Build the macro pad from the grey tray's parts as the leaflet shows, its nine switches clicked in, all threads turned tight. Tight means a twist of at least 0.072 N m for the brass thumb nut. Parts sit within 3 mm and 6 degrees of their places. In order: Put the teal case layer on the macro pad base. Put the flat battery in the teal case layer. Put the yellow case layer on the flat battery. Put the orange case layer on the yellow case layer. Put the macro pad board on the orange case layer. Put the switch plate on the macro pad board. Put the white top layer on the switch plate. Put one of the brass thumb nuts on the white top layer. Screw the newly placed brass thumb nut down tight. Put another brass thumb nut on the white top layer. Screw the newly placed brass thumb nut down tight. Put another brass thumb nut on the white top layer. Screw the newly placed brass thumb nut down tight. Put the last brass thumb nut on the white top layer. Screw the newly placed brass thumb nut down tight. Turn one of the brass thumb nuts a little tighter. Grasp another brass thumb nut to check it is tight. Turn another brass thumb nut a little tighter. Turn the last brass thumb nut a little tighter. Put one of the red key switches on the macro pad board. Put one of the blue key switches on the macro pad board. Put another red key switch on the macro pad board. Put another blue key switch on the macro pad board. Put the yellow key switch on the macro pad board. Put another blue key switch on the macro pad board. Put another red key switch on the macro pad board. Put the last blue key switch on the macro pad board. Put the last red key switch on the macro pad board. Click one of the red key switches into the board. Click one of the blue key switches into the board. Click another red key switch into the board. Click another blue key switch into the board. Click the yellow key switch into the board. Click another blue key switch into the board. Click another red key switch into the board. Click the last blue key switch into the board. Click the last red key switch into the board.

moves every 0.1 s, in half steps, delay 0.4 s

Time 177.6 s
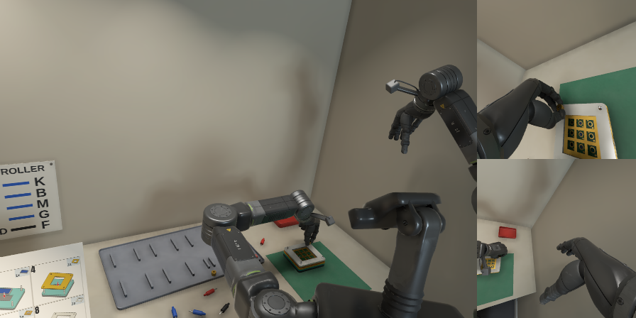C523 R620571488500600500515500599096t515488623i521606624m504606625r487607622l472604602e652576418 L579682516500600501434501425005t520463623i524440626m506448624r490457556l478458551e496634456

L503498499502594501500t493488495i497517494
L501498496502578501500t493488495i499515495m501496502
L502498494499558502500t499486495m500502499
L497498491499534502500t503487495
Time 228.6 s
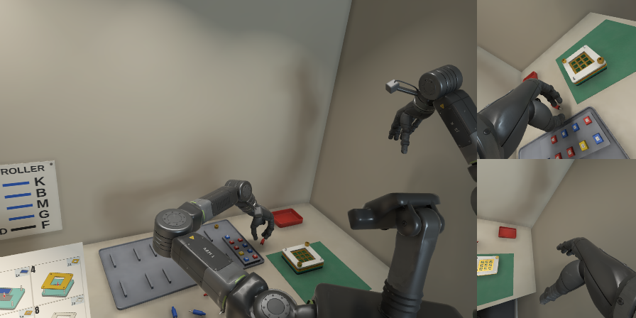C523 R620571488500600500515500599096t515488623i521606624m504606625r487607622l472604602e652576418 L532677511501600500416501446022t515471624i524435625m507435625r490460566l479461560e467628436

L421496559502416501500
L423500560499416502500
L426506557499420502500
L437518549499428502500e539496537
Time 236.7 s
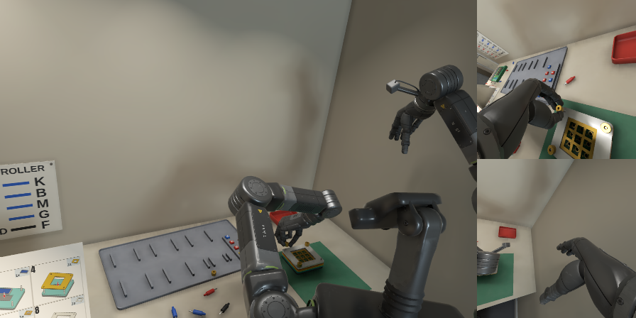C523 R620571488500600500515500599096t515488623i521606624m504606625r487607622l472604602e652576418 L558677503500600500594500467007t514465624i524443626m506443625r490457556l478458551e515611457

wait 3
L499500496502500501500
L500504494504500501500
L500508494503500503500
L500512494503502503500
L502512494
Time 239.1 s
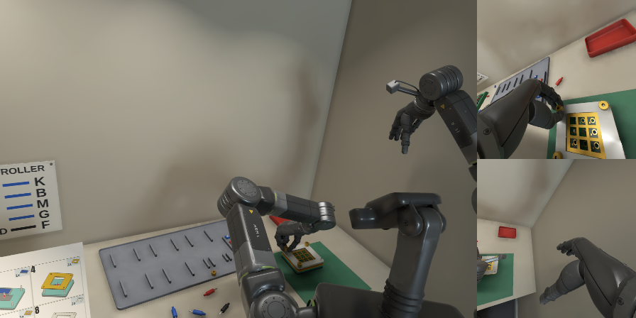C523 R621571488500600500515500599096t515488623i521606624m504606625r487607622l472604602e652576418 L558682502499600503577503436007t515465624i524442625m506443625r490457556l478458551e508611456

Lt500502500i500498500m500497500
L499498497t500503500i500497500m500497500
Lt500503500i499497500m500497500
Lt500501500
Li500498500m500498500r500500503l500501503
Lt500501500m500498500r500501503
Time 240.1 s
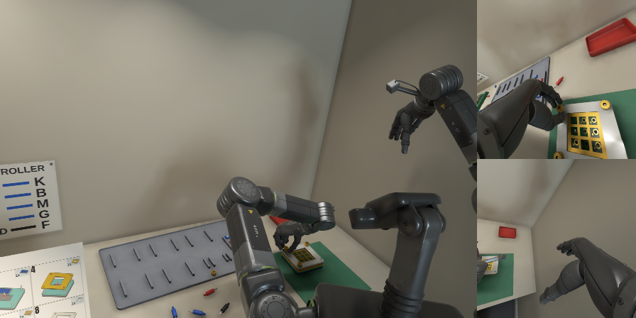C523 R620571488500600500515500599096t515488623i521606624m504606625r487607622l472604602e652576418 L557682502498600503577503436017t514469624i524436626m506438625r490458557l478459552e507611456

L494498492500488500500
L492498485500488500500t503493499r500500502
L488498486500488500500t502492499r500500502l501500501
L485498487500488500500
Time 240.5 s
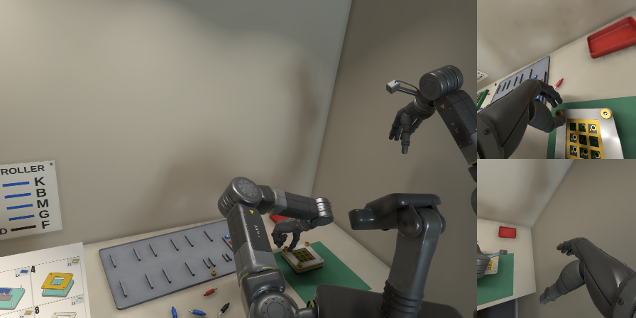C523 R621571488500600500515500599096t515488623i521606624m504606625r487607622l472604602e652577418 L556682505500600500580500440024t513475625i524436626m506436625r490459562l478460557e508611456

L493498481500488500500t500492498r500501501l501501501
L511498470502488501500t500491498
L521498473502488501500
L518498491500490500500t499499500
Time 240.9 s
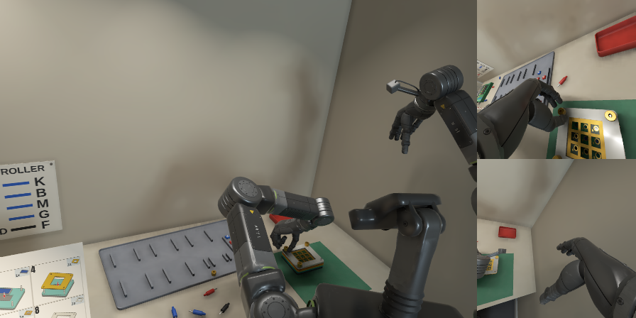C523 R621571488500600500515500599096t515488623i521606624m504606625r487607622l472604602e652577418 L555682503500600500584500446023t516474625i524436626m506436625r490459565l478460558e508611456

L512498508500490500500t499503501
L516498515500488500500t499504501
L517498518500488500500i500502499
L511498520500490500500t500502500
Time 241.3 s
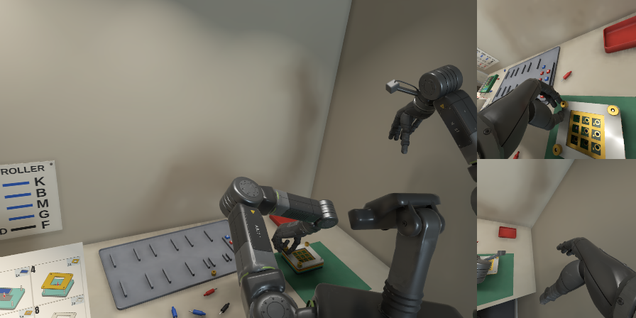C523 R620571488500600500515500599096t515488623i521606624m504606625r487607622l472604602e652577418 L557682499500600501588500453015t516466623i524436626m506436625r490460565l479461559e509611456

L506496521500490500500i499504499
L507496517500490500500i499501500
L498496512500492500500
L475498505i500499500e487494496
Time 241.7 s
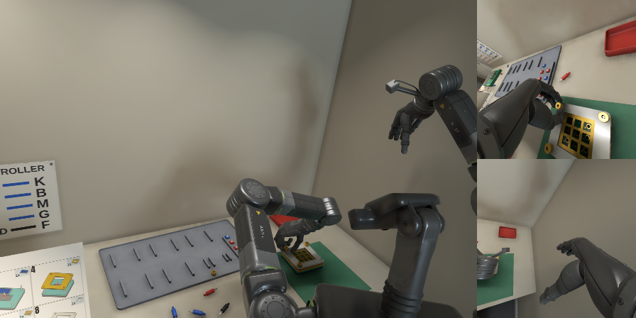C523 R620571488500600500515500599096t515488623i521606624m504606625r487607622l472604602e652577418 L559682502500600500592500460019t515469624i524435626m506436625r490460565l479461559e514613458

L465498498m500503499e476492495
L476498489m500501500r500500501e480496496
L492498485
L495498482m500499500
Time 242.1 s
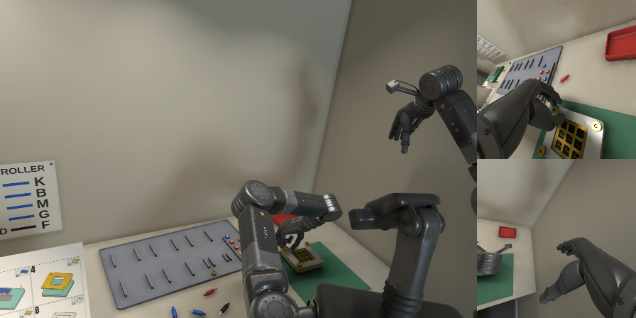C523 R620571488500600500515500599096t515488623i521606624m504606625r487607622l472604602e652577418 L559682505500600500594500466019t515470624i523437625m506435625r490460565l479461559e517614459

L491498481t495496499
L484498483500498500500
L493498481t495494499
L515498473
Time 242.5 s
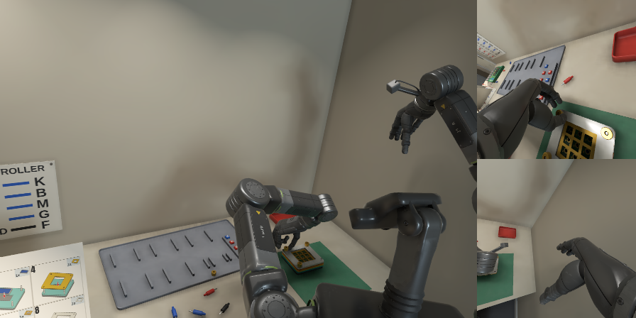C523 R621571488500600500515500599096t515488623i521606624m504606625r487607622l472604602e652576418 L556682504500600500594500466022t518473625i523436625m506437625r490460566l479461559e514613458

L525498479
L519498493t502500500
L512498510t502502500
L514498515
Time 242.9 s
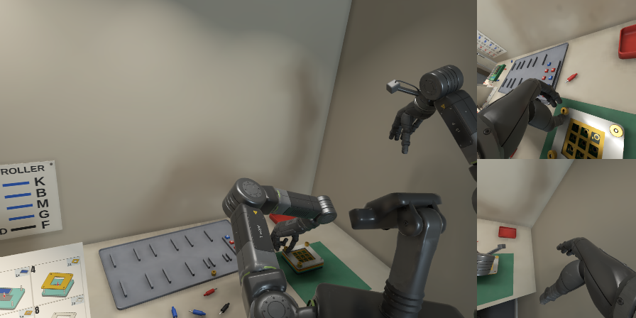C523 R620571488500600500515500599096t515488623i521606624m504606625r487607622l472604602e652576418 L554682501500600500594500467019t513470624i523436625m506436625r490460566l479461559e511612457

L515498519
L508498521i500503499
L504498522
L507498517i500502500m500501500
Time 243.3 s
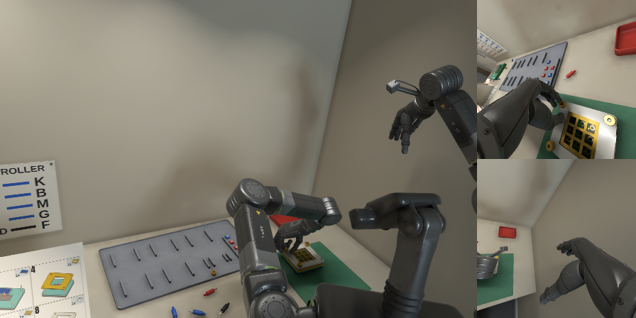C523 R620571488500600500515500599096t515488623i521606624m504606625r487607622l472604602e652576418 L558682500500600500594500467019t514469624i523435626m506436625r490460566l479461559e514613458

L498498512m500502500
L475498505
L464496495m500503499e473490494
L476496489i500499500m500501500e479490494
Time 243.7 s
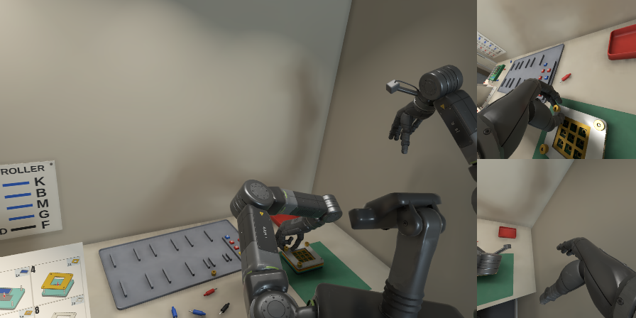C523 R620571488500600500515500599096t515488623i521606624m504606625r487607622l472604602e652576418 L559682505500600500594500467020t514470624i523436625m506434625r490460566l479461559e517614458

L491496482
L496498480t497496500m500499500
L491498481t496495500
L486498485t496494499
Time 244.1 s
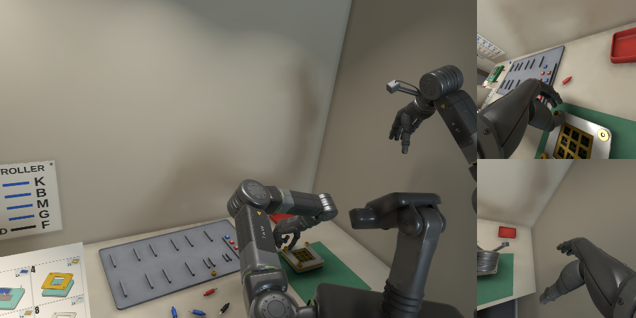C523 R621571488500600500515500599096t515488623i521606624m504606625r487607622l472604602e652576418 L556682505500600500594500466022t517473625i524437625m506437625r490460566l479461559e515614458

L495498482t497493499
L516498474t499493498
L527498475t500494499
L518498483t501501500
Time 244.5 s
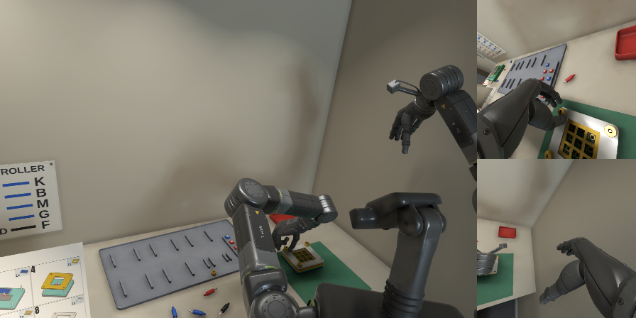C523 R621571488500600500515500599096t515488623i521606624m504606625r487607622l472604602e652576418 L555682502500600500594500466023t516474625i524436625m506436625r490460566l479461559e513613457

L506498494
Lt501503500i500501500
Lt501502500
hold
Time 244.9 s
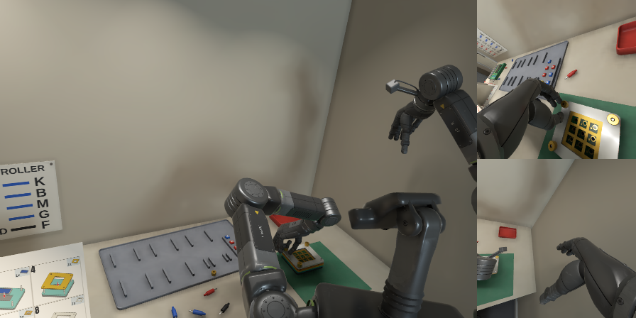C523 R620571488500600500515500599096t515488623i521606624m504606625r487607622l472604602e652576418 L557682498500600500594500467016t514467624i524436625m506436625r490460566l479461559e513612457

L501498504i500501500
L500498513
L507498517
L516498517i500502499
L513498519
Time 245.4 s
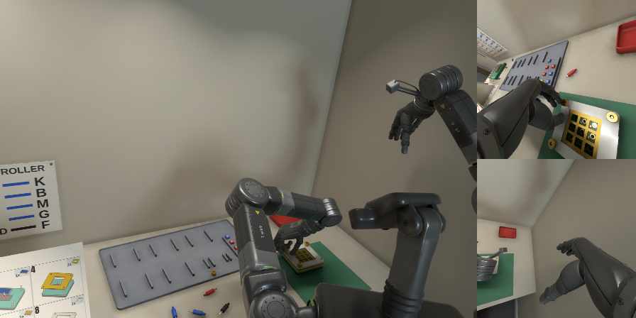C523 R620571488500600500515500599096t515488623i521606624m504606625r487607622l472604602e652576418 L558682498500600500594500467020t515470624i524436626m506436625r490460566l479461559e513612457

L506498523i500504499
L504496520
L506496514i500501500m500502500
L487498507i500499500
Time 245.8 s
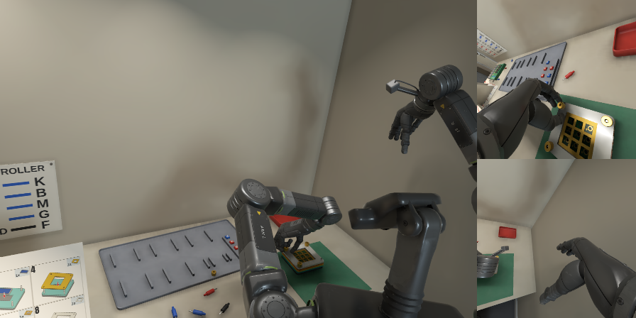C523 R620571488500600500515500599096t515488623i521606624m504606625r487607622l472604602e652576418 L558682501500600500594500467020t515470624i524434626m506436625r490460566l479461559e515613458

L468498501e476492495
L469498492
L486496485
L493498481
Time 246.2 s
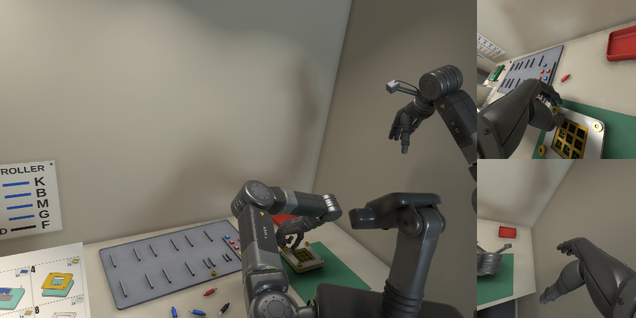C523 R620571488500600500515500599096t515488623i521606624m504606625r487607622l472604602e652576418 L560682505500600500594500467019t515470624i524438625m506434626r490460566l479461559e518614459

L493498481t496496500
L489498482t496495499
L488498484t496494499
L505498478t497493499
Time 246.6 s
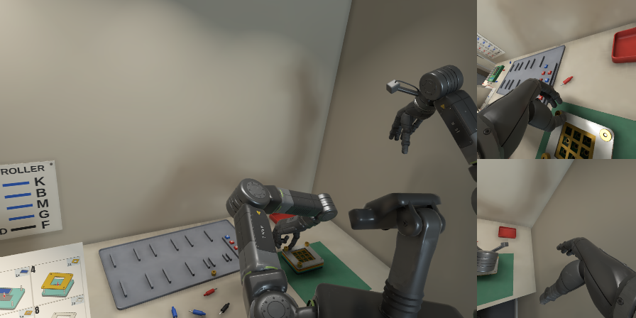C523 R621571488500600500515500599096t515488623i521606624m504606625r487607622l472604602e652576418 L556682505501600500594500466022t518473625i524437625m506437625r490460566l479461559e514613458

L523498474t499493499
L526498485t500498499
L514498502t501502500
L510498514t502503500
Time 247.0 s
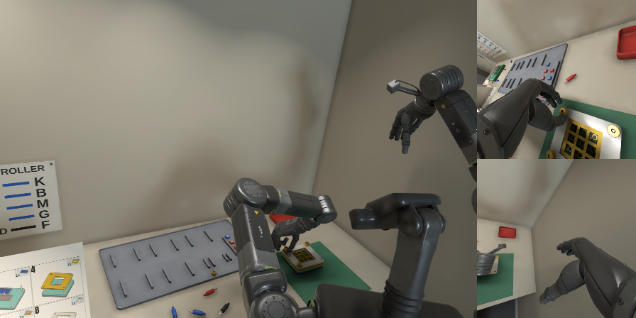C523 R621571488500600500515500599096t515488623i521606624m504606625r487607622l472604602e652576418 L554682502500600500594500466022t514473625i524437625m506437625r490460566l479461559e511612457

L516498517i500501500
L512498521i500502500
L506498523
L504496520i500504500
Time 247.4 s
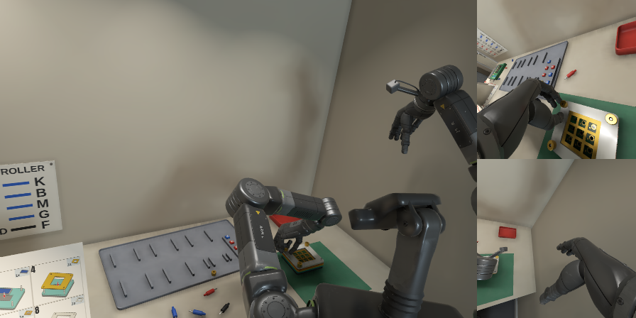C523 R620571488500600500515500599096t515488623i521606624m504606625r487607622l472604602e652576418 L558682499500600500594500467017t514468624i524435625m506437625r490460566l479461559e514613457

L506498514i500501500
L487498507m501502499
L468498501i500499500
L469496492
